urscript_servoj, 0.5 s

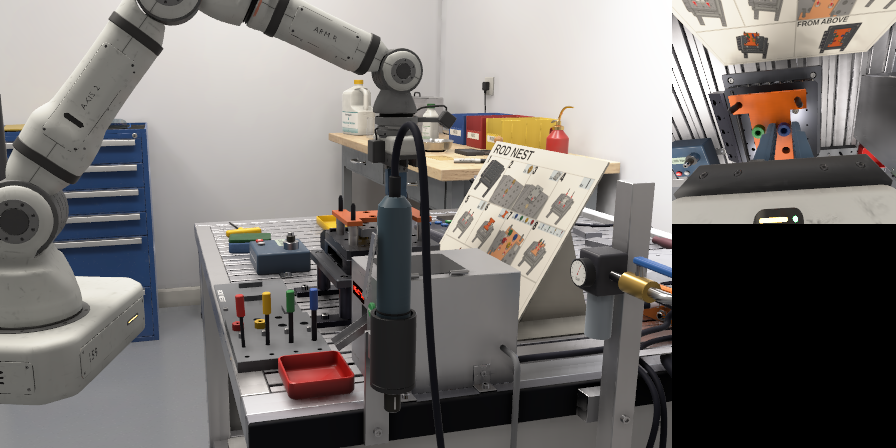R joints -17 30 85 0 65 -2, 618 175 974, 0 0 -100, 34 -94 0, 21. Torso joints 419. Camera 627 -976 1190, -9 97 -21, 100 9 -1
servoj([-0.3023, 0.5211, 1.4793, 0.0022, 1.1364, -0.0407])
rq_move(206)
set_torso([0.419])

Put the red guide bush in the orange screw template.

servoj([-0.2971, 0.4749, 1.4775, 0.0025, 1.1842, -0.0459])
rq_move(199)
